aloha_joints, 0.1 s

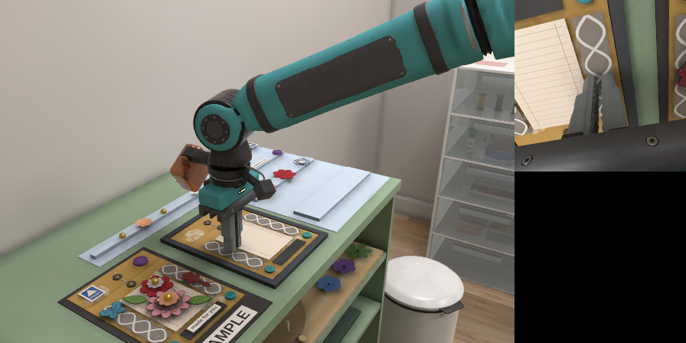R joints -3 0 115 0 64 13, 622 25 24, 0 0 -100, 18 98 0, 6. Camera 290 671 494, 36 -83 -42, -92 -39 -2
[-0.045, -0.001, 2.016, 0.000, 1.124, 0.227, 0.05]

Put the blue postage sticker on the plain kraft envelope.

[0.005, 0.004, 1.970, 0.000, 1.166, 0.038, 0.07]
